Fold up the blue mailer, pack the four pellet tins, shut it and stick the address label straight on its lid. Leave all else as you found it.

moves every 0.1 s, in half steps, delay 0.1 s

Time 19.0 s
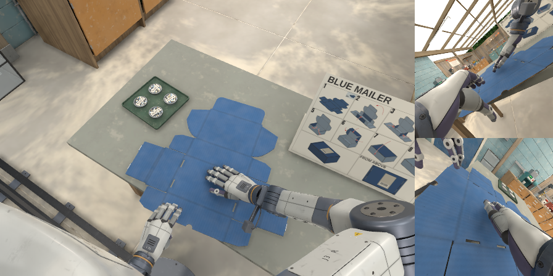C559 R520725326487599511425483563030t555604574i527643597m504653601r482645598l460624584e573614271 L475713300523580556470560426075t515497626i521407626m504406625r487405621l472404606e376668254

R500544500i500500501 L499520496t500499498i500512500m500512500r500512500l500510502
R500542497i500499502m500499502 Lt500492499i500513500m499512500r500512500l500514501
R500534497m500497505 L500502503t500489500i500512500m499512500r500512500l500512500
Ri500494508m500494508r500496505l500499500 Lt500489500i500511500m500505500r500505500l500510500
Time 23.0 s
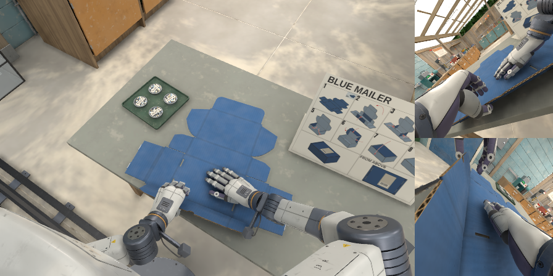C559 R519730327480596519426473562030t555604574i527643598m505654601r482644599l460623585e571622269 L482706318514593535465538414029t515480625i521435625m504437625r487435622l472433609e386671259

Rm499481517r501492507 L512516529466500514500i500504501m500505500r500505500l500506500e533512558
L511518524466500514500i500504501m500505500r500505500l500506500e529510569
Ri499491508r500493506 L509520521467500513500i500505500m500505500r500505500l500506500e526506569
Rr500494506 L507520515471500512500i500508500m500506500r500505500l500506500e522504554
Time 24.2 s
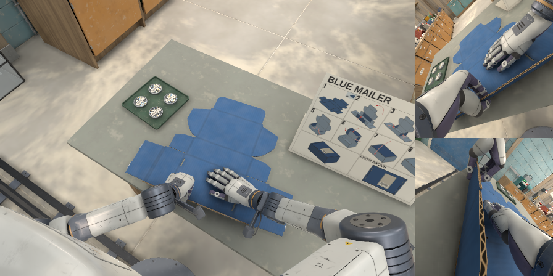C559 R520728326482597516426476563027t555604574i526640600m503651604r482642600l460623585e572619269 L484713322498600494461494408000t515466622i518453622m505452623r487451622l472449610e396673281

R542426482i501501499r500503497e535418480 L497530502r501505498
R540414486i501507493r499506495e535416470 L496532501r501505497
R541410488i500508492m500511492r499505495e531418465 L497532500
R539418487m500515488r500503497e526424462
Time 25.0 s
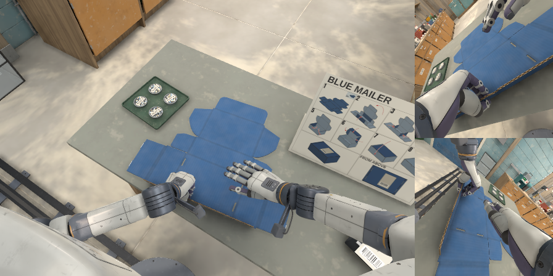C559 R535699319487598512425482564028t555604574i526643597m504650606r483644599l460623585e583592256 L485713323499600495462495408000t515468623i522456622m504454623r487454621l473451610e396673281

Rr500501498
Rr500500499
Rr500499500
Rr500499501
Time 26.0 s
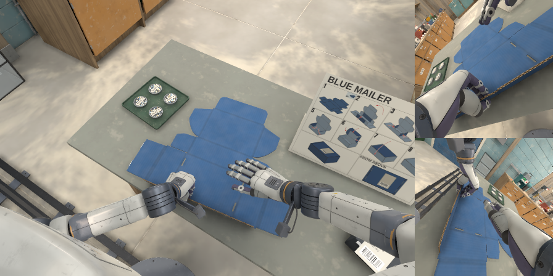C559 R536697319487598511425483564029t555604574i526643597m505653602r482645597l460623585e584590256 L485713323499600495462495408000t515468623i522456622m504454623r487454620l473451610e396673281

hold
Rt502499501i500499501
Rt518483510i499492509m500495505r500499502
Rt522455528i497482517m499483514r502490509l501497503
Rt503427543i496473521m499467520r503484514l504495507
Rt461412540i496474516m499466516r504474518l508488512
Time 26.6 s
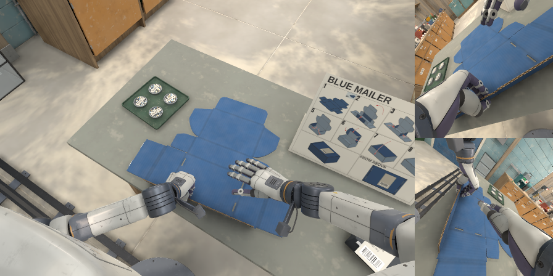C559 R536697319487598511425483564039t572587585i525635606m505647609r483642601l460622586e584590256 L485713323499600495462495408000t515468623i522456622m504454623r487454620l473451610e396673281

Rt441425523i498484509m500471509r503475514l509487512
Ri499489505m500485503r502480509
Rt476480497r501489504l503496503
Rt491493498l502496503
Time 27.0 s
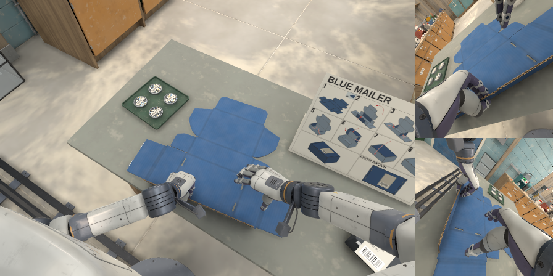C559 R536697319487598511425483564096t524495625i522610623m504608625r487612620l470609599e584590256 L485713323499600495462495408000t515468623i522456622m504454623r487454620l473451610e396673281

hold
hold
R502502499501502504500t500503501i500495501m500496500r500496500l501496502
R500500490502504509500t500511501i500484501m500487500r500488500l501491505
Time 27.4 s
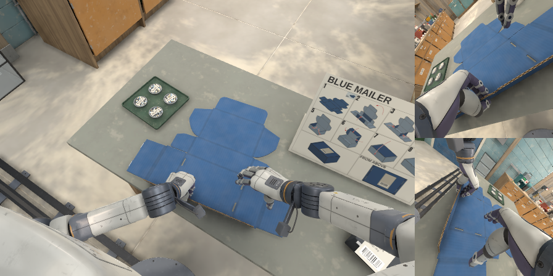C559 R536697319487598511425483564096t515488623i521606624m504607625r487607621l472605602e584590256 L485713323499600495462495408000t515468623i522456622m504454623r487454620l473451610e396673281

R496498475505506516500t500511501r500488500e513530439
R493496462507508522500t500513500i500489500m500488500r500488500e515542412
R493494452509512528500t500511500i500488500m500488500r500488500l500491504e510552396
R492492445512514534500t500512500i500488500m500488500r500488500l500490503e503548394
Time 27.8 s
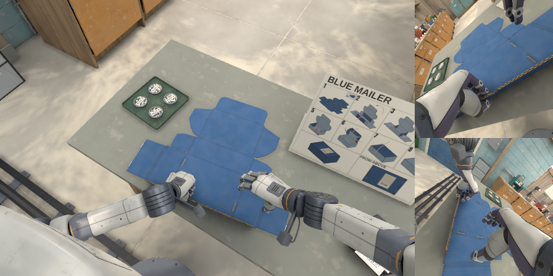C559 R535696314478596515430473566076t515500624i521590625m504594625r488594622l473597606e586595245 L485713323499600495462494408000t515468623i522456622m504454623r487454620l473451610e396673281

R493492442512516534500t500513500i500488500m500488500r500488500l500489502e497536406
R491492443512516534500t500511500i500495500m500489500r500489500l500487500e493526424
R488492446512514534500t500503500i500496500m500495500r500495500
R489496450512514534500t500502500m500496500r500496500l500496500
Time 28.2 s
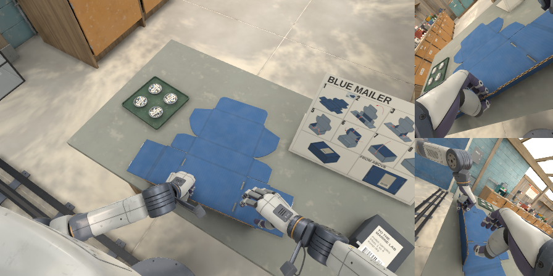C559 R532693303459587527446453569047t515515624i521576625m504578626r488578622l473582609e585603225 L485713323499600495462495408000t515468623i522456622m504454623r487454620l473451610e396673281

R492514468508512527500t500499500i500499500m500499500l500499500
R497536492506508518500t500505499i500497499m500497499
R496550518t500503500i499500500m500499500
R500552538500498503500t500505500i500498500m500498500
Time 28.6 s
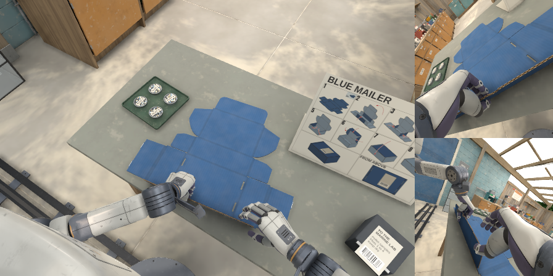C559 R529694296446576536462439569042t515517624i521574625m504575625r488575622l472577609e584608221 L485713323499600495462495408000t515468623i522456622m504454623r487454620l473451610e396673281

R506532559495492497500t499500500i500501500m500501500
R510510571491484495500
R504494576489482493500m500501500
R491490576489484493500t499500500
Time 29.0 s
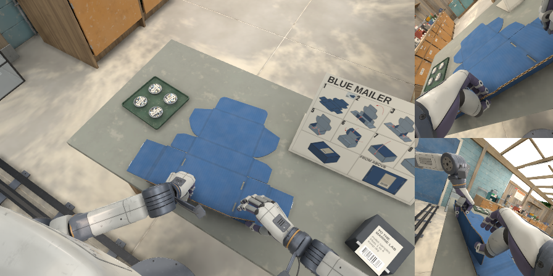C559 R529701305444577532458441569040t516519624i521573625m504574625r488575622l472577609e583613232 L485713323499600495462495408000t515468623i522456622m504454623r487454620l473451610e396673281

R473490569493490495500e495496565
R459494558
R445498543
R435502528t499502500
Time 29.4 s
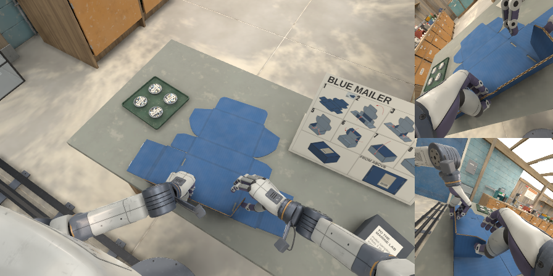C559 R524699319445580524450446568042t515518624i521574625m504574625r488575622l472577609e582613245 L485713323499600494462494408000t515468623i522456622m504454622r487454620l473451610e396673281

R435506511t499503500
R436510497
R449512484
R461512480t501502500
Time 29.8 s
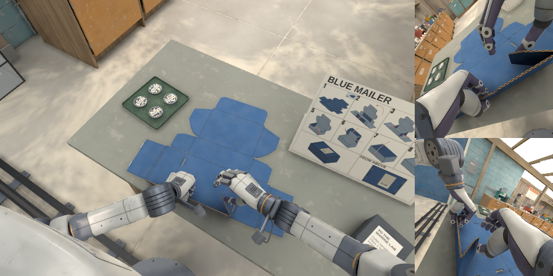C559 R511700321445580524450446568040t514519624i521574625m504574625r488575622l472577609e580617248 L485713323499600494462494408000t515468623i522456622m504454623r487454620l473451610e396673281

R480508488
R493504498t502501500
R501504502t502500500
hold
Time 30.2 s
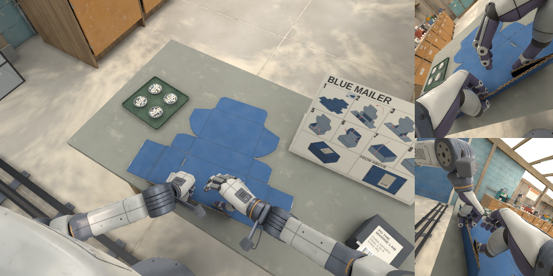C559 R505701318445580524450446568039t514521624i521574625m504574625r488575622l472577609e580620246 L485713323499600495462495408000t515468623i522456622m504454623r487454620l473451610e396673281

hold
Rt502499500
hold
hold
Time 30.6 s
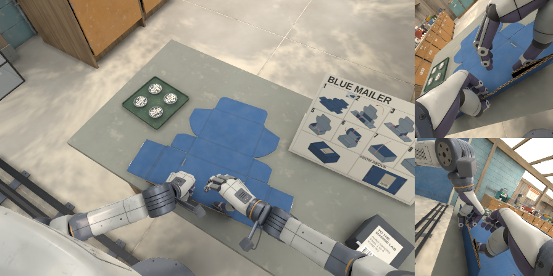C559 R505701318445580524450446568039t515520624i521574625m504574625r488575622l472577609e580620246 L485713323499600495462495408000t515468623i522456622m504454623r487454620l473451610e396673281

R508498507t501502500i500499500m500498500r500498500l500497500
R514492512t500504500i500496500m500495500r500495500l500495500
R526480520
R534468524t500502500i500500501m500499500
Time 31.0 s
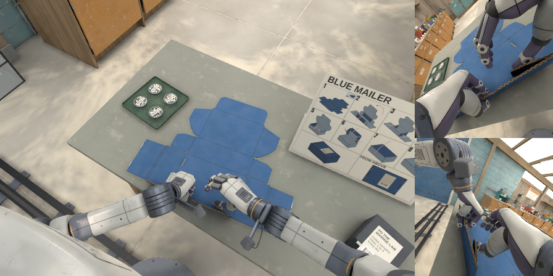C559 R507700319445580524450446568036t515522624i521572625m504572625r488572622l472574609e580619246 L485713323499600495462495408000t515468623i522456622m504454623r487454620l473451610e396673281

R547446524t501510498i500496499m500498499
R556434519497500500500t501517496i500492498m500496499
R571442528493504495500
R582462540491508489500t499492502i500502501m500501501 L496528498
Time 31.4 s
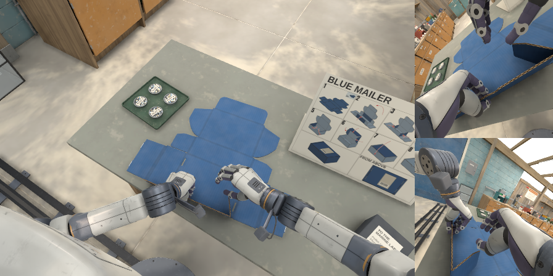C559 R515690323445580524450446568021t516532623i521567624m504569624r488570622l472572609e583610245 L485713323499600495462495408000t515468623i522456622m504454623r487454620l473451610e396673281

R591486551489512486500e506448521 L496524498500500503500
R595502555489512483500 L496516495501500502500
R593518557496510485500 L495500494506502498500
R590534549504506486500t500499500 L494482492512504496500
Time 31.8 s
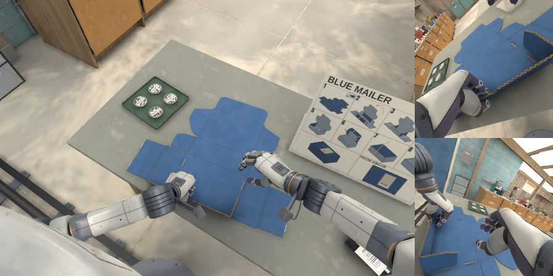C559 R533685331454586522451455575029t515525624i521568625m504569625r488570622l472572609e585600249 L485713323499600496461496408000t515467623i522456622m504454623r487454620l473451610e395673281

R581552538518502491500 L495462491515504493500
R576564532527498492500 L495446491518504491500
R565570525529496495500 L497444490518506491500
R557564524528496496500 L495444491519506492500e477496500
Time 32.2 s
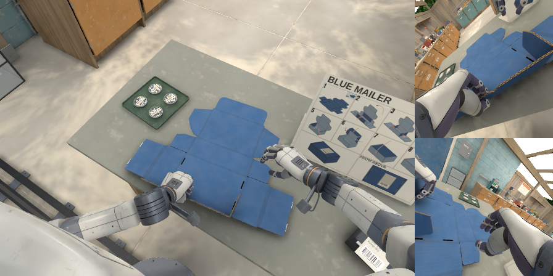C559 R551695340461587531449452571030t515524624i521569625m504569625r488570622l472572609e582607254 L484706322504600506459507409000t516467623i522454623m504453623r487454621l473451610e391673279

R542550518520498497500 L495450494518506494500
R526530513513500497500 L496456495515504493500i497512493m501506496r501503499
R512514506 L498468494511504494500
R503504500502500499500 L499480496506502495500
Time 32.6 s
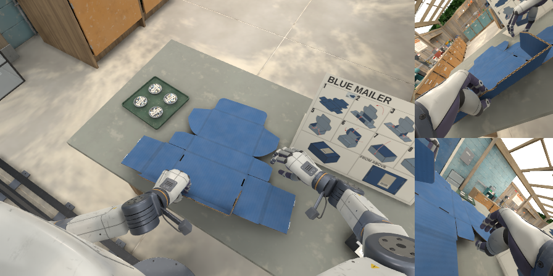C559 R560704345462582543446443562030t515524624i521569625m504569625r488570622l472572609e576620260 L483695321510598518456521413000t516466623i522454623m504453623r487454620l473451610e387673278

hold
L500498500500500500500
hold
hold
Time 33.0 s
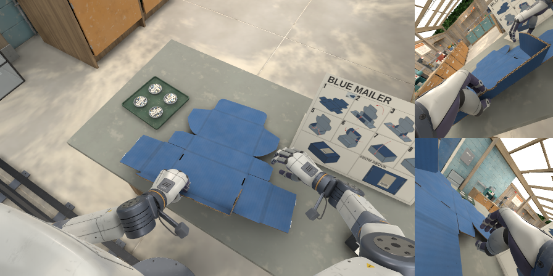C559 R560705345462582543446443562030t515524624i521569625m504569625r488570622l472572609e575621260 L483693321512597521456524414000t516466623i522454623m506454623r488455621l473451610e386672278

hold
hold
R499500498
R498498497 L499500498
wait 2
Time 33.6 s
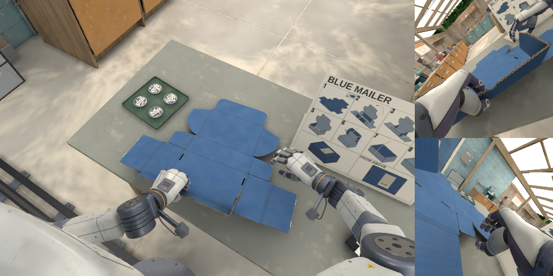C559 R560705345462582543446443562030t515524624i521569625m504569625r488570622l472572609e576621259 L483693321512597521456524414000t516466623i522454623m506453623r488455621l473451610e386672278

hold
R499508498 L500502500t501473488i498513493m499505497
R495516497
R489530493
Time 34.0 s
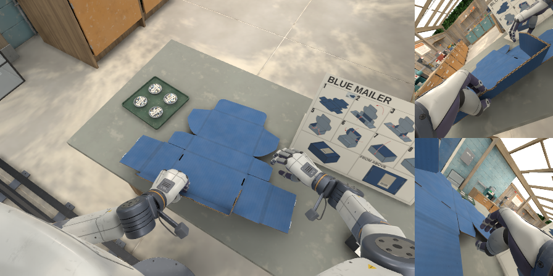C559 R560705344462582543446443562030t515524624i521569625m504569625r488570622l472572609e576621259 L483693321512597521456524414000t516466623i520454623m504453623r488455621l473451610e386672278

R484538492
R473536495
R467526503 Li500514493
R463514511 L501506502497500502500
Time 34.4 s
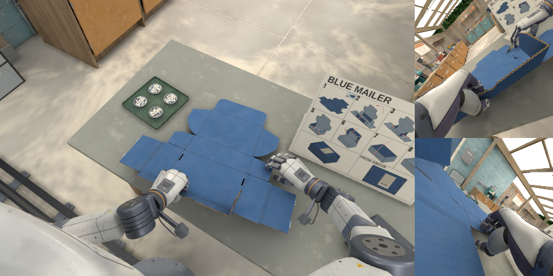C559 R556712343462582543446443562030t515524624i521569625m504569625r488570622l472572609e573626260 L483693321512597521455524414000t515466623i519453623m504453623r488455621l473451610e386672278

R464508513 L501514502492500503500
R477502510 L502530506487500506500
L503544508482500509500
L506558511476500514500
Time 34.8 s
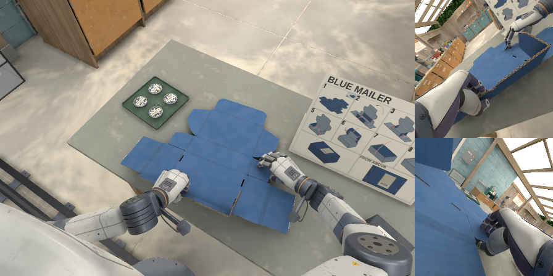C559 R550713346462582543446443562030t515525624i521569625m504569625r488570622l472572609e572627261 L483697321509599515455517413000t516466623i520454623m504453623r488455621l473451610e387673278

L506566511472500517500e529502521
R500496503 L506566511476500514500e526500523
R497490505499496498500 L503560508479500512500
R483470514496488495500 L501546504
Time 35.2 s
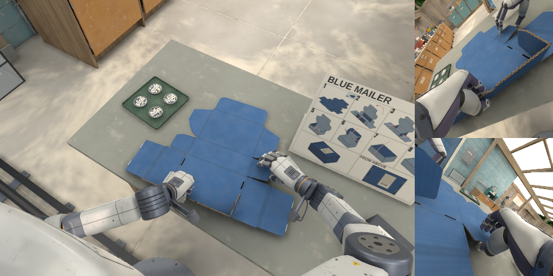C559 R550713346462582543446443562030t515524624i521569625m504569625r488570622l472572609e572627261 L484710322499600498454498411000t516466623i520453623m504453623r488455621l473451610e392673282

R468456520492478493500 L498532501
R454452526490472490500e504446548 L497528500
R445466528490470490500t501501500e493452556 L497530500497500502500t503471487i499511494
R438482531493474491500
